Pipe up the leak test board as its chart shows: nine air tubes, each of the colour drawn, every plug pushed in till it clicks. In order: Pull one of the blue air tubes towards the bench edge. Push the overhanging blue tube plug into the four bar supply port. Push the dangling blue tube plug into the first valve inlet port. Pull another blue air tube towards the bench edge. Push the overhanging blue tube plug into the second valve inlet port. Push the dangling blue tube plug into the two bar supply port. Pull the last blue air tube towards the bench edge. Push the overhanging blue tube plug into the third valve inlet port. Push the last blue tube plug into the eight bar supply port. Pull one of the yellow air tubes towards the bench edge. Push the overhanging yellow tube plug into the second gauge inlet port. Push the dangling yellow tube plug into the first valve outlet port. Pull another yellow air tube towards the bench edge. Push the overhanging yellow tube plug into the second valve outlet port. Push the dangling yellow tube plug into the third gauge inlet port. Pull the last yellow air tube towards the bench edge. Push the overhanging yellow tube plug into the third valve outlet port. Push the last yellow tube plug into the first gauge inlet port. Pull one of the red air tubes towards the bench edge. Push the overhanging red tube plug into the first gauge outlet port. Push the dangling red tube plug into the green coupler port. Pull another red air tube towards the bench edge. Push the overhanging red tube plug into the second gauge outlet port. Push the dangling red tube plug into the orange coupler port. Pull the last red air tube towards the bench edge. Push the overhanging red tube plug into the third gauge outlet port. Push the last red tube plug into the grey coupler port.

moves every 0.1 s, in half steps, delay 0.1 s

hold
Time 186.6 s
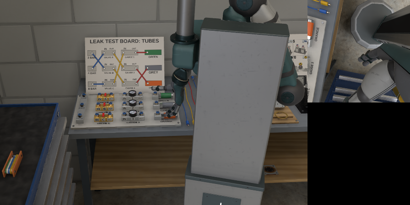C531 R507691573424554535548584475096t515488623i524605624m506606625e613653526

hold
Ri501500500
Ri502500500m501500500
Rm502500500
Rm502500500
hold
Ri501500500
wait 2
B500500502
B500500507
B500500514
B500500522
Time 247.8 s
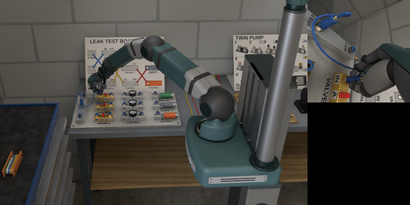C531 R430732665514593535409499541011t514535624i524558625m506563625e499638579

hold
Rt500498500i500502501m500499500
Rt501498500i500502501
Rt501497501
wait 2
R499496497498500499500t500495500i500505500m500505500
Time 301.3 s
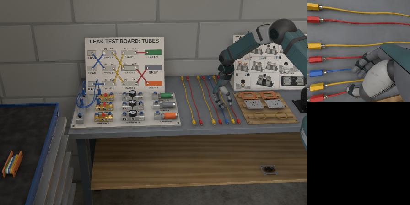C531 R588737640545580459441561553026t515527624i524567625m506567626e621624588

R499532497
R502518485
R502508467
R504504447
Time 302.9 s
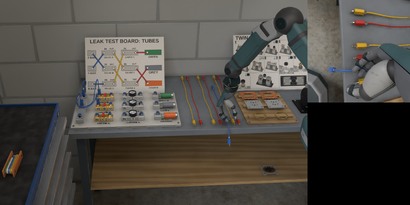C531 R589735612544582464437557553027t515526624i524569626m507569626e620607573

R489486478518474512500
R488500475520472513500
R488504475520474513500
R488506475521474512500
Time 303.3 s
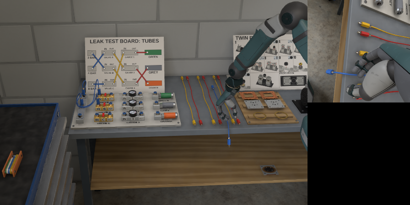C531 R587733608542589481425546548026t515526624i524568626m506568626e621602569

R488506475521472512500
R488506475523472513500
R488506475523474513500
R488506475523474513500
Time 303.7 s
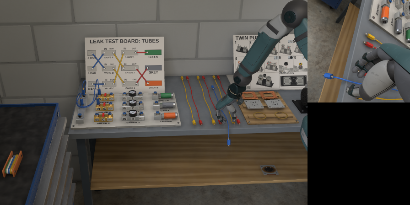C531 R584735604536593504413532538026t515526624i524568626m506567625e621599564

R488506475522476510500
R491506479518480508500
R494504485513486505500
R497502494
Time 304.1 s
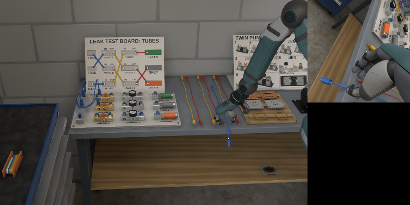C531 R582736601527594522406521527026t515526624i524568626m506567625e620598561

R497500496502498501500
hold
hold
R502520492502500501500
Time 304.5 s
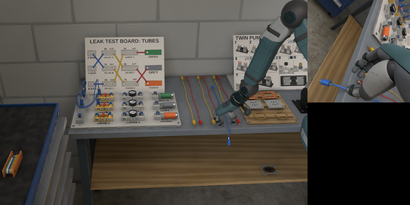C531 R582736600526594524405520526026t515526624i524568626m506567625e620598561

R507544483503498504500
R512568479
R513578480503498504500
R516576493504500502500
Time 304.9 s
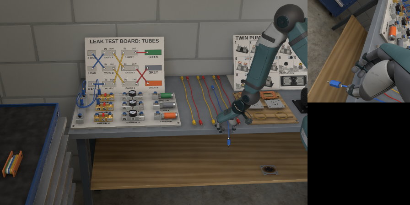C531 R583746597524594525405518526026t515526624i524568626m506567625e615603564

R513564505502504501500
R512548511
R510536510500504500500
R506520506
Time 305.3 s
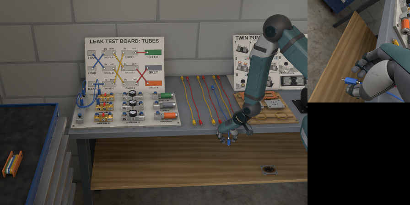C531 R586759598524593526405517528026t515526624i524568626m506567625e609616573

hold
R500500500
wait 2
R500498500
R500496500t500505500i499494500m500495500
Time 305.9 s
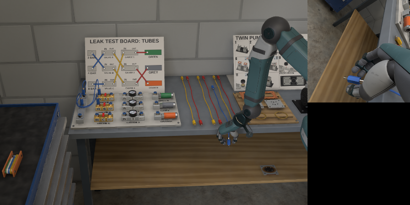C531 R587760599524593526406517528026t515526624i524568626m506567625e609617574

hold
Ri500494500m500494500
Rt500504500i500494500m500494500
Rt500504500i500494500m500494500
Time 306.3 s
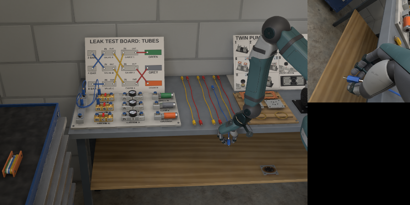C531 R587759599524593526406517528016t515531624i524562626m506562626e609617573

Rt500504500i500493500m500494500
Rt500504500i500493500m500494500
Rt500501499m500498499
Rt500506498i499498498m500497498
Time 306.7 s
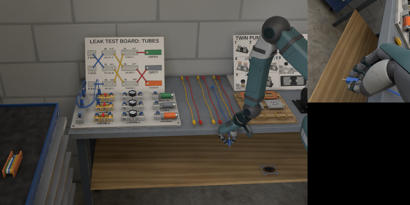C531 R587759599524593526406517528008t515533625i524555627m506557627e609617573

Rt501512496i499497497m500495496
Rt501516495i499496497m499494496
Rt501514496m499494497
Rm499493497
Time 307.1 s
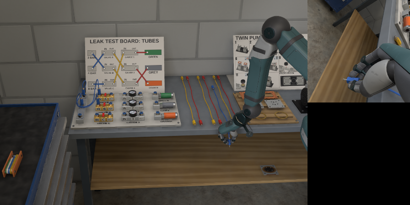C531 R587759599524593526406517528005t516535624i524554625m506557625e609617573

hold
hold
R501486487500498500500
R502466476500496500500
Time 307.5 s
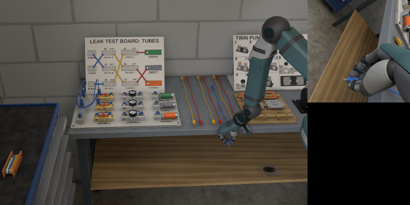C531 R587759598524593526406517528005t516535624i524554625m506557625e609617573

R503442470500494500500
R503424470498494499500
R501408478496496498500
R502398485496498495500
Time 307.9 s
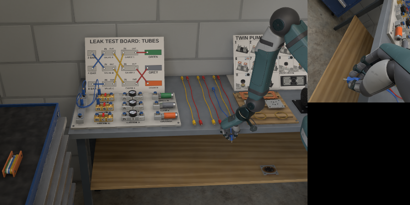C531 R587746592524593526405517524005t516535624i524554625m506557625e613606566

R501392489496498495500
R500392491496498495500
R499392493496498495500
R499392493494498494500
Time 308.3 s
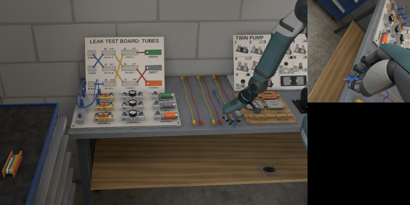C531 R587725590526593524405520522005t516535624i524554625m506557625e627590552

R498392492495498493500
R498390492493498492500
R495390493493498492500
R495390493493498492500
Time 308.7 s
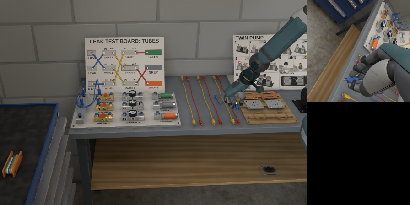C531 R587702588529593521405525520005t516535624i524554625m506557625e643581537

R495392493493498492500
R495392493493498492500
R493390492493496492500
R493390492495496493500
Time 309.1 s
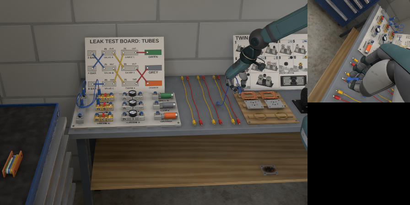C531 R586680586534592518406531517005t516535624i524554625m506557625e654578527

R495392493493498492500
R495392493493498492500
R492398489493496492500
R489412483495494493500
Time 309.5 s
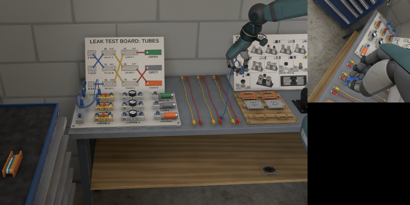C531 R585658584538591515408536513005t516535624i524554625m506557625e659578523

R481456469497490496500
R476504457502486501500
R474540451503484504500
R476552452504484505500
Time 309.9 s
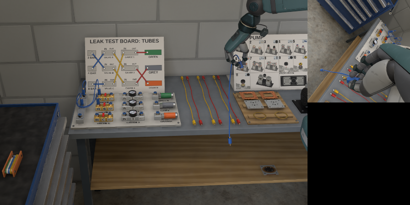C531 R582652577538591518407537505005t516536624i524554625m506557625e661578522

R477550460502488505500
R482540467502490505500
R488522480
R494508490
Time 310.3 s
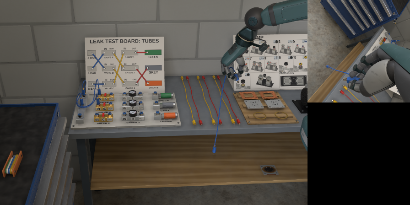C531 R578662570533592523406534498005t516536624i524554625m506557625e661578522

hold
hold
R501500498
B502500500
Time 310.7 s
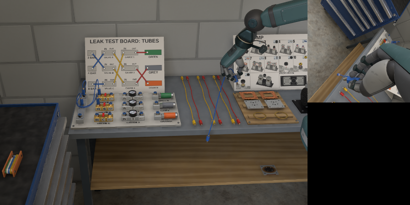C531 R577662569533592522406534498005t516536624i524554625m506557625e661578522

B509500500
B520500500
B530500500
B539500500
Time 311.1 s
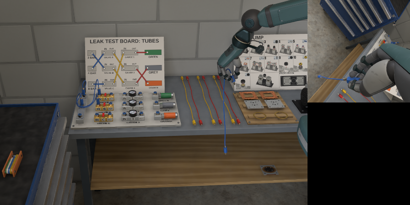C531 R572662569533592522406534498005t516536624i524554625m506557625e658578521

B548500500
B555500500
B561500501
B567500501
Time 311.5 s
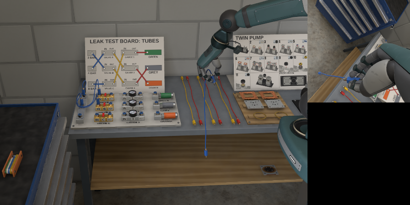C531 R552662568533592522406534498005t516536624i524554625m506557625e639578520

B571500501
B573500500
B573500500
B572500500
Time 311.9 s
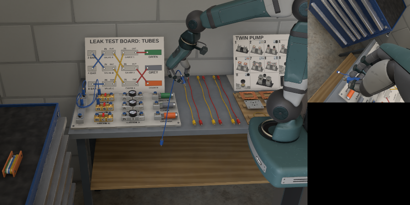C531 R523662566533592522406534497005t516536624i524554625m506557625e611578518

B570500501
B567500501
B562500501
B556500500
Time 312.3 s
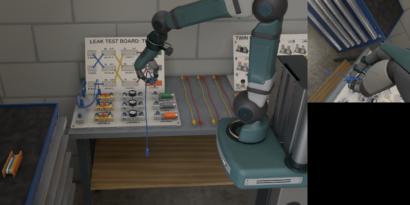C531 R495662564533592522406534497005t516536624i524554625m506557625e582578517

B548500500
B540500500
B530500500
B520500500
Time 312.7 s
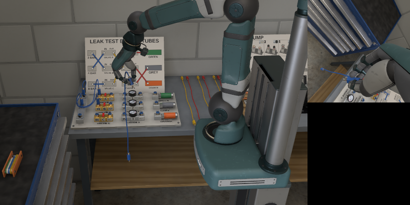C531 R476662563533592522406534497005t516536624i524554625m506557625e562578515

B510500500
hold
hold
hold
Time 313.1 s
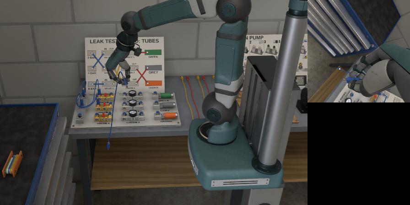C531 R472662563533592522406534497005t516536624i524554625m506557625e556578515

hold
Rt499512496m500492496
hold
R495508504502500501500
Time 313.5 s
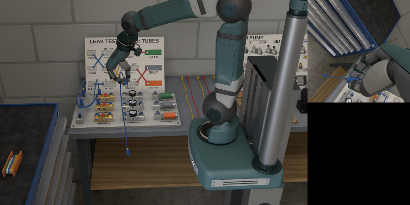C531 R472662562533592522406534497005t515536624i524554625m506557625e556578515

R483520511504498505500
R467540518507494508500
R452560528511492513500
R443572537514492517500
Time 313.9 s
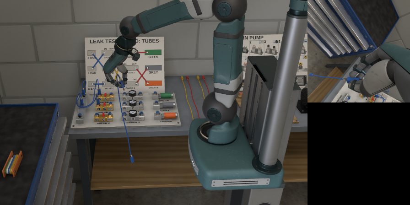C531 R467668565529592526405531496005t515535624i524554625m507557625e553578517

R438576541514492519500
R441576545515494518500
R443574553515496518500
R447568562515498518500
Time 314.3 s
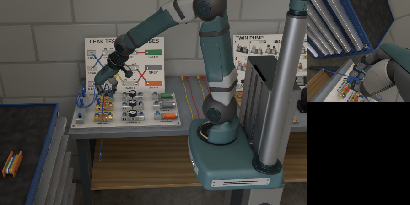C531 R455683575517592536402520494005t515536624i524554625m507557625e541579524

R451564571516500516500
R455560578516502516500
R458556584516504513500
R461552588514504512500t501512496i498496499
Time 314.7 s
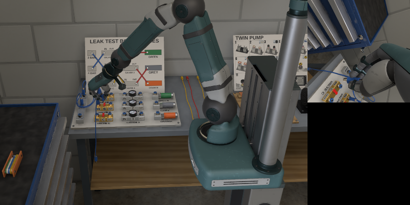C531 R445696590508589545401511496005t515535624i524554625m507557625e526585534

R462550589514504512500
R464550585514504512500
R468550578515504510500
R475548566511502509500
